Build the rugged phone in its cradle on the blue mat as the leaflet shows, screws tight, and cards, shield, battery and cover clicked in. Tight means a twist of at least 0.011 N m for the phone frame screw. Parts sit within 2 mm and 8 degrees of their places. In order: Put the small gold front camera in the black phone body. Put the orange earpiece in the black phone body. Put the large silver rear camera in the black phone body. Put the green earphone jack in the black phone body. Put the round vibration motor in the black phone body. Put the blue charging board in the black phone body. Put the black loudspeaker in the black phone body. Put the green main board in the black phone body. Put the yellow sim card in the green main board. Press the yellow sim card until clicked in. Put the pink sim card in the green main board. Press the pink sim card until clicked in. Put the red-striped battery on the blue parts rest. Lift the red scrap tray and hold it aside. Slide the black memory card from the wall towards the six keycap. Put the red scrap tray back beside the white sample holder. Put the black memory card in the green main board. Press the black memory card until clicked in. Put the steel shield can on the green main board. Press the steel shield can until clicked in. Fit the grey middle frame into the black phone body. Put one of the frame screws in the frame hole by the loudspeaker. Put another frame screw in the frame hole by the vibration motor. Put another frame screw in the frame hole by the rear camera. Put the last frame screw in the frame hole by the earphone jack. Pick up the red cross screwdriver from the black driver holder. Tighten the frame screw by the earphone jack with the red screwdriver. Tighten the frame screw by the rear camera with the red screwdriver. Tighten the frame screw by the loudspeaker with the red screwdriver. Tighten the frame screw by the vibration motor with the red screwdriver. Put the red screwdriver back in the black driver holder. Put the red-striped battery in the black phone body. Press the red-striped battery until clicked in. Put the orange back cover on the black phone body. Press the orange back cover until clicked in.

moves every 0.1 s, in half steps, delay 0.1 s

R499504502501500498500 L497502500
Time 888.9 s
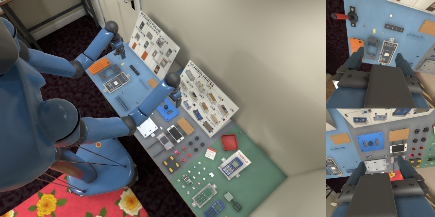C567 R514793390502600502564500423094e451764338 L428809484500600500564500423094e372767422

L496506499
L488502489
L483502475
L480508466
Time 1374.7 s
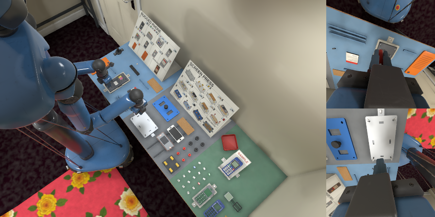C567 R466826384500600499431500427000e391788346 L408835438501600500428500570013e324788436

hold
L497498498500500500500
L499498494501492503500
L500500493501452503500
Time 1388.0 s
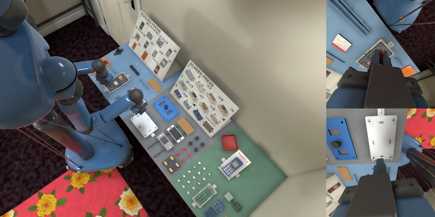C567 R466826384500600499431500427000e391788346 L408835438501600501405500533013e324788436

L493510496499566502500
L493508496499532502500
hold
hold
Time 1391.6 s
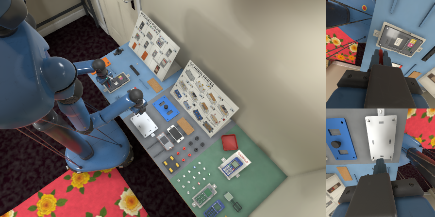C567 R465826384500600499431500427000e391788346 L408835438501600500567500574013e324788436

L497508498499576502500
L498508496499584502500
L496508495500584500500
L496508495500584500500
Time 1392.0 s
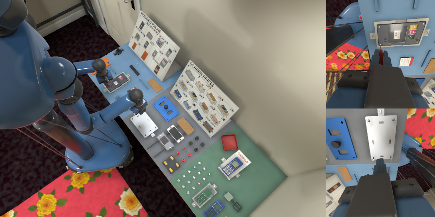C567 R465826384500600499431500427000e391788346 L408836438500600500594500533013e324788436

L496508495500584500500
L497508493502584501500
L497508493502586501500
L496508495499586502500
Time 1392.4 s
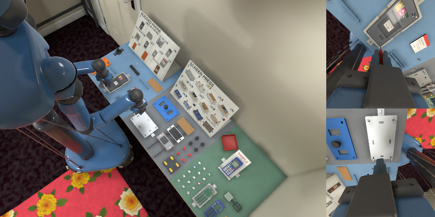C567 R465826384500600499431500427000e391788346 L408836438501600500596499471013e324788436

L496508495499584502500
L496508495499584502500
L496508495499586502500
L496506495499584502500
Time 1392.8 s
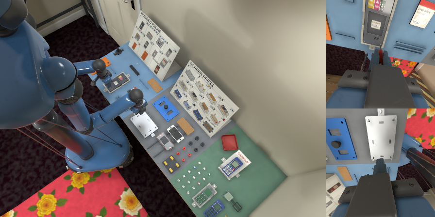C567 R466826384500600499431500427000e391788346 L409836438501600500560500420013e324788436

L494508494500584500500
L494508494500586500500
L496508495499584502500
L496508495499584502500
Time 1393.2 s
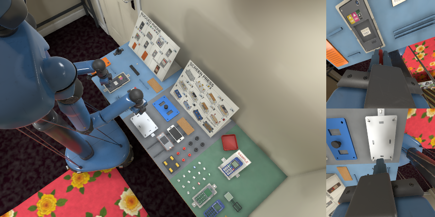C567 R466826384500600499431500427000e391788346 L409836438501600500500500400013e324788436

L496508495499584502500
L496508492502584501500
L494508494500586500500
L496508495499586502500
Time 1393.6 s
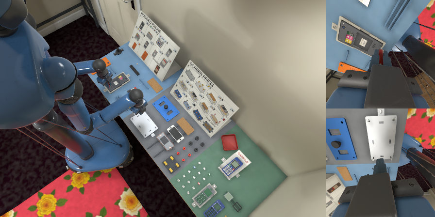C567 R466826384500600499431500427000e391788346 L409836438500600500441500419013e324788436

L494508494499584502500
L494508494500584500500
L496508495499584502500
L493508496499584502500
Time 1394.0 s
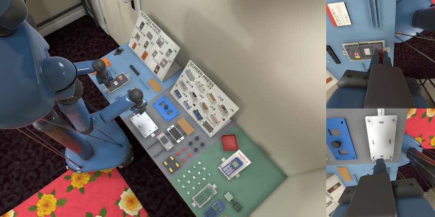C567 R466826384500600499431500427000e391788346 L408836438501600500405501470013e324788436

L493508496500586500500
L493508496500586500500
L496508495501584503500
L496508495501584503500
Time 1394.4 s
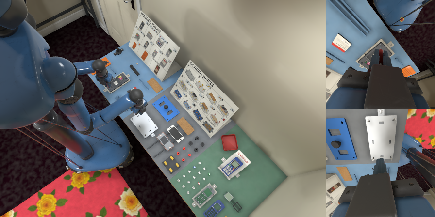C567 R466826384500600499431500427000e391788346 L408836438501600500406501533013e323788436

L495508497499566502500
L495508497499532502500
hold
hold
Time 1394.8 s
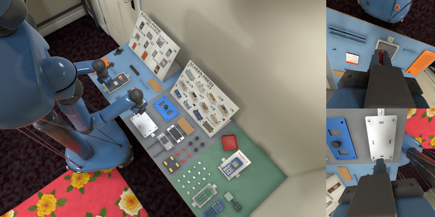C567 R466826384500600499431500427000e391788346 L408836438500600500429500570013e324788436

L498498499
L498496496500494500500
L496500495500454500500
L496502495500410500500
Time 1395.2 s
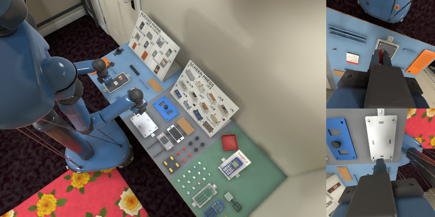C567 R466826384500600499431499427000e391788346 L408835438500600500428500569013e324788436

L499502494502390501500
L499502494502388501500
L498502496500388500500
L498502496500388500500
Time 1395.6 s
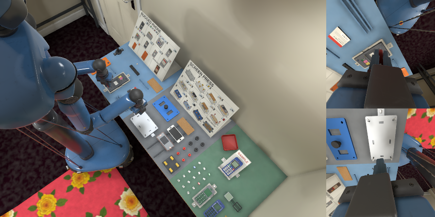C567 R465826384500600499431500427000e391788346 L408835438500600500400500500013e324788436

L498502496500386500500
L498504496500386500500
L498504496500388500500
L498502496500388500500
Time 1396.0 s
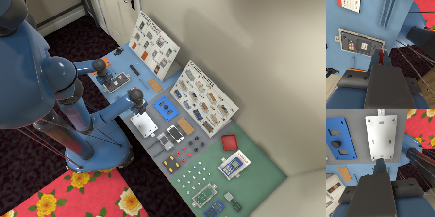C567 R466826384500600499431500427000e391788346 L409835438500600500436500423013e324788436

L499502497500388500500
L499502497500388500500
L497502498500386500500
L497502498500386500500
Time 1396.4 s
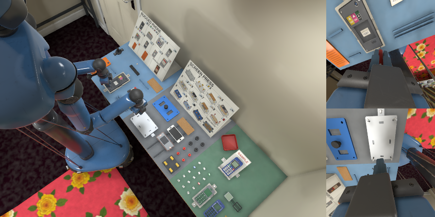C567 R466826384500600499431500427000e391788346 L409835438500600499516499401013e324788436

L498502496500388500500
L499502494502388501500
L496502495502388501500
L495504497500388500500
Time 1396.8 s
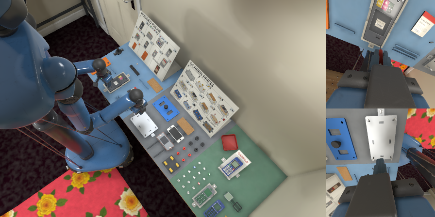C567 R465826384500600499431500427000e391788346 L409835438500600500586500448013e324788436

L498504496500388500500
L498502496500386500500
L496502495501386498500
L496502495501394498500
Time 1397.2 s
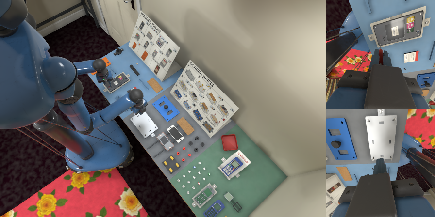C567 R466826384500600499431500427000e391788346 L409835438500600500595500532013e324788436

L496504495500436500500
L496506495500478500500
L495508497
L495508497
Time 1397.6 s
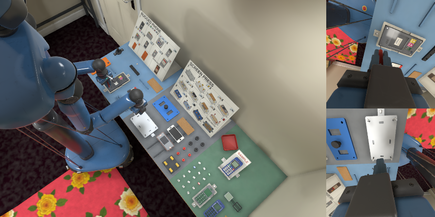C567 R466826384500600499431500427000e391788346 L408835438500600500567500574013e324788436

hold
hold
L498508496501520503500
L497508498501554503500
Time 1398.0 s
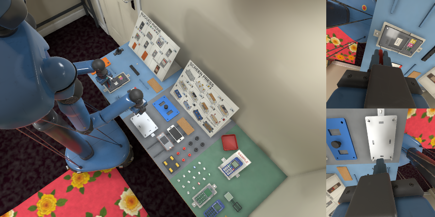C567 R465826384500600499431500427000e391788346 L408835438501600500567499574013e323788436

L495508497500576500500
L495508497500582500500
L496508495502584501500
L496508495502586501500
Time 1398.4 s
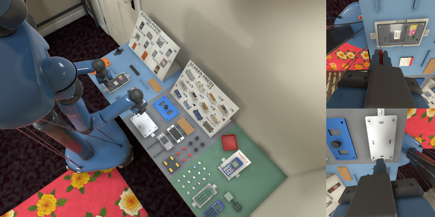C567 R466826384500600499431500427000e391788346 L408835438501600500594499534013e323788436

L498508496500586500500
L498508496499584502500
L499508497499584502500
L498508496500586500500
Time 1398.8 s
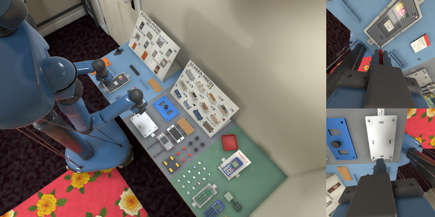C567 R465826384500600499431500427000e391788346 L408835438500600500596500471013e324788436

L498506496500586500500
L498508496500584500500
L498508496500584500500
L496508495500584500500
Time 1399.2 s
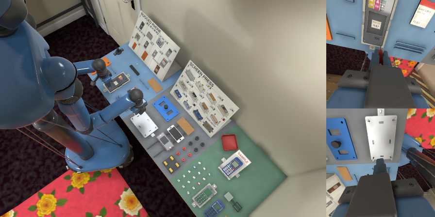C567 R465826384500600499431500427000e391788346 L408835438500600500560500420013e324788436

L496506495500584500500
L494508494500584500500
L494508494500584500500
L496508492499586502500
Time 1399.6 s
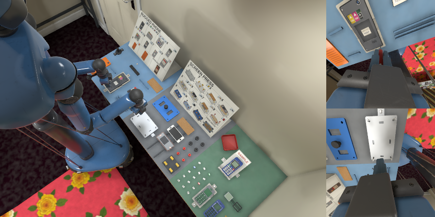C567 R466826384500600499431500427000e391788346 L408835438501600500501500400013e324788436

L496508492499586502500
L497508493499586502500
L496508495499584502500
L496508495500584500500
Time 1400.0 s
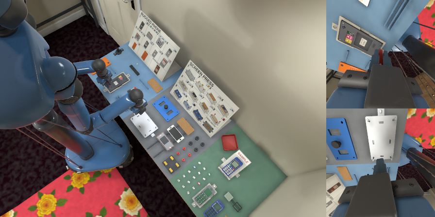C567 R465826384500600499431500427000e391788346 L408835438500600500441500419013e324788436

L496508495500584500500
L496508495500586500500
L498508496499586502500
L496508495499584502500
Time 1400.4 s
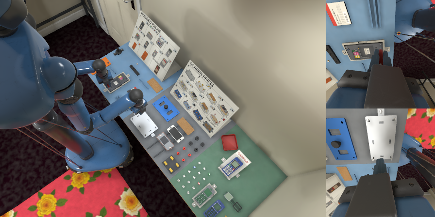C567 R465826384500600499431500427000e391788346 L408835438500600500405500470013e324788436

L494508494500584500500
L494508494500586500500
L496506495499584502500
L496508495499584502500
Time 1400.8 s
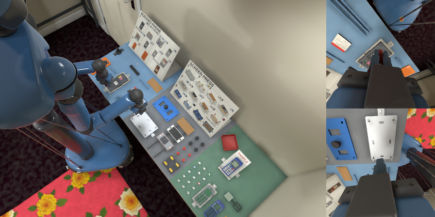C567 R466826384500600499431500427000e391788346 L408835438500600501405500533013e324788436

L494508494500566500500
L494508494500532500500
L496508495499510502500
hold
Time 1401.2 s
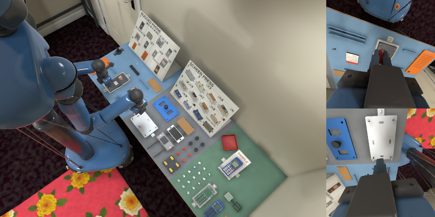C567 R465826384500600499431500427000e391788346 L408835438501600501429500570013e323788436

hold
L497500498500500500500
L499500497499492502500
L501500496499452502500
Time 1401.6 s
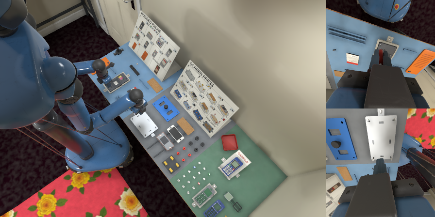C567 R466826384500600499431500427000e391788346 L408835438500600501429500571013e324788436

L499502494500410500500
L497502493501392498500
L498502496500390500500
L498502496500388500500
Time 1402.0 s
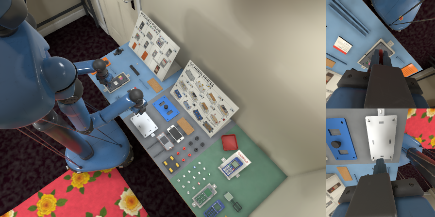C567 R466826384500600499431499427000e391788346 L408835438500600500402500521013e324788436

L498502496500388500500
L498502496500388500500
L499502494502388501500
L499504494502386501500
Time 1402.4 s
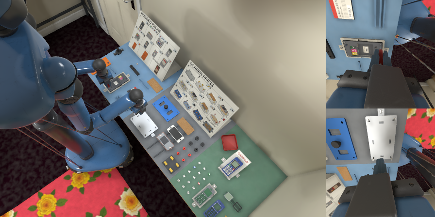C567 R466826384500600499431500427000e391788346 L409835438500600499420500440013e324788436

L499504497500388500500
L498502499500388500500
L497502498500386500500
L498502496500388500500
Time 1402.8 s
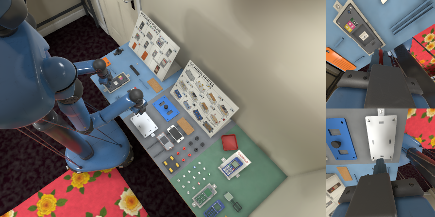C567 R466826384500600499431500427000e391788346 L409835438500600500494500400013e325788436

L498502496500388500500
L497502498500386500500
L497502498500386500500
L497502498500388500500
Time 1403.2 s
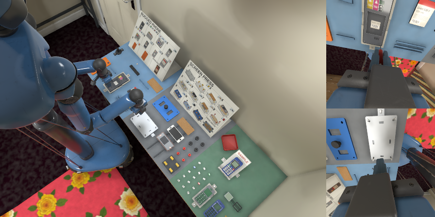C567 R466826384500600499431500427000e391788346 L409835438500600499572500431013e324788436

L497502498500388500500
L498502496502388501500
L497502493502388501500
L494504494501388498500
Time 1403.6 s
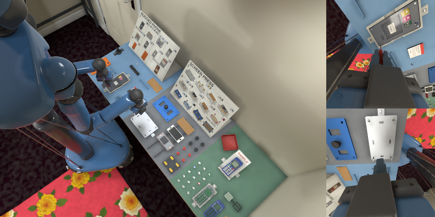C567 R466826384500600499431500427000e391788346 L409835439500600500600500509013e324788436

L496504495501388498500
L496502495500386500500
L496502495500396500500
L498504496500436500500
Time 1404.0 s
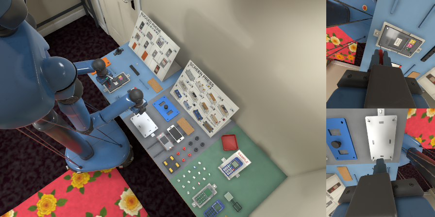C567 R466826384500600499431500427000e391788346 L408835438500600500557500582013e324788436

L498506496500478500500
L496508495
L496508495
hold
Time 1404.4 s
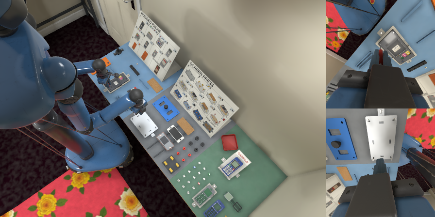C567 R466826384500600499431500427000e391788346 L408835438500600500531500595013e324788436

L496508495
hold
hold
L493508496500520500500
L493508496500554500500
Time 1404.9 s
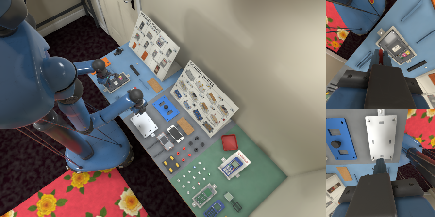C567 R466826384500600499431500427000e391788346 L408835438501600500533500594013e323788436

L496508495501576503500
L496508495501584503500
L496508495501586503500
L498508496499584502500
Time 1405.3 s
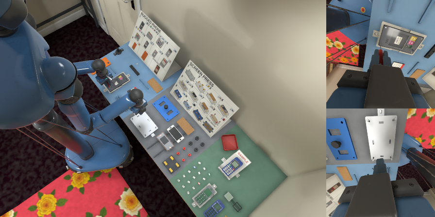C567 R466826384500600499431500427000e391788346 L408835438501600500578499562013e323788436

L498508496499584502500
L496506495500584500500
L496506495500586500500
L497506498499586502500
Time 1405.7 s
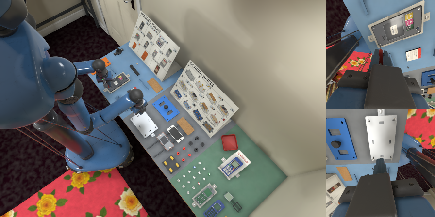C567 R466826384500600499431499427000e391788346 L408836438501600500600499504013e324788436

L497506498499584502500
L496508495502584501500
L496508495502580501500
L493508496500560500500
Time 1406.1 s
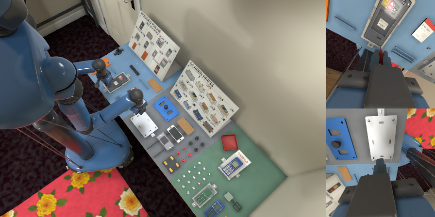C567 R466826384500600499431500427000e391788346 L409836438501600500582500443013e324788436

L493508496500540500500
L496508495501532503500
L496508495501528503500
L496508495499528502500
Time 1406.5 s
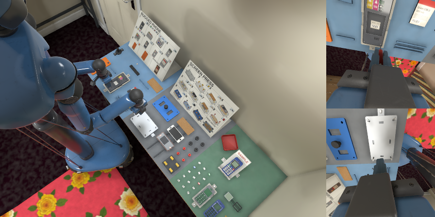C567 R465826384500600499431500427000e391788346 L409836438501600500561500421013e324788436

L496508495499530502500
L494508494499528502500
L494508494500542500500
L494508494500564500500
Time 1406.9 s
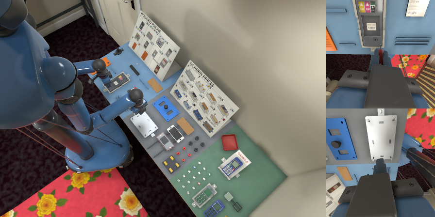C567 R466826384500600499431500427000e391788346 L409836438501600500543499410013e324788436

L496508492501578503500
L496508492501584503500
L496508495499586502500
L496508495499574502500
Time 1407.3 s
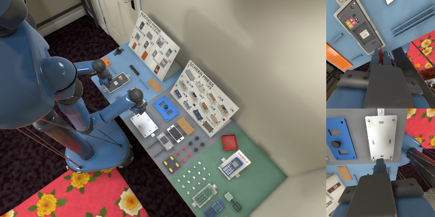C567 R466826384500600499431500427000e391788346 L409836438501600501486501401013e324788436

L496508495499550502500
L496508495499534502500
L496508495499530502500
L496506495499530502500
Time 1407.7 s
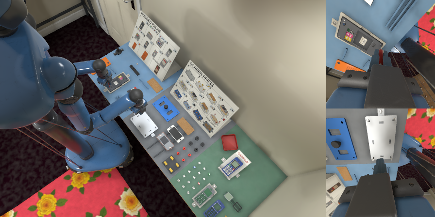C567 R465826384500600499431500427000e391788346 L409836438500600500452500412013e324788436

L494508494500530500500
L494508494500530500500
L496508495499534502500
L495508497499554502500
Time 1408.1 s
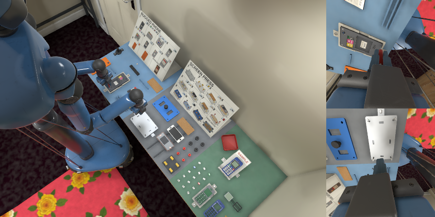C567 R465826384500600499431500427000e391788346 L409836438501600500434501425013e324788436

L495508497499574502500
R498498499 L498500499500488500500
hold
hold
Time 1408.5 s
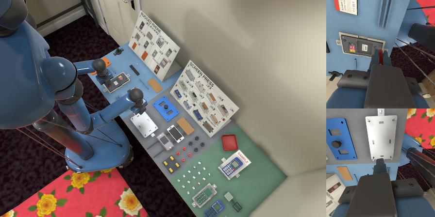C567 R466825384500600499431500427000e391788346 L409835438501600500426500432013e324788436

hold
hold
L497500498
L497498498500492500500
R497504498 L499500494502456501500
